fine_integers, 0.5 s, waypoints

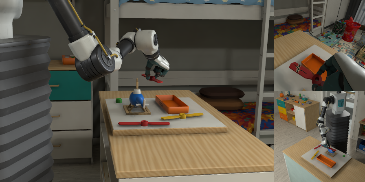R 517 -367 166, 30 41 -86, 79 -61 -1, 10, tips 15 29 124, 16 64 125, 7 44 64, -10 41 57, -22 41 52. Base. Camera -952 -856 419, 92 35 -20, 36 -93 2
51722,-36718,16591,-25310,-12466,-6790,998,1498,2893,12368,1578,6397,12524,675,4384,6381,-965,4089,5712,-2152,4071,5155,0,0,0

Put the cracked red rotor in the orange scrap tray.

58968,-43248,9634,-27744,-8545,-7364,0,1606,4150,12027,1724,5239,12162,674,4479,6284,-1046,4267,5599,-2143,4148,5118,11,-2,-1
